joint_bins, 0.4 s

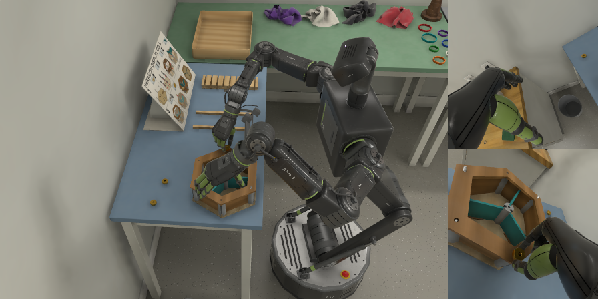R joints 89 48 -89 112 79 -55 18, 475 -95 967, 0 1 -100, 65 76 0, 11, tips 16 28 125, 15 63 125, 7 45 69, -10 42 62, -22 41 55. L joints 125 50 -81 73 87 -97 23, 524 340 1286, -1 0 -100, -100 0 1, 96, tips 15 12 123, 21 -106 124, 4 -106 125, -13 -107 122, -28 -104 102. Torso joints 406. Base. Camera 549 1027 2207, -4 -67 -75, -100 9 -3

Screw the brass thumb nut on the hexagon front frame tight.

128 128 128 128 128 128 128 42 118 119 130 135 136 130 128 128 128 128 128 128 128 128 128 128 128 128 128 128 128 128 255 128 128 128 128 128 128 128 128 128 128 128 128 128 128 128 128 128 128 128
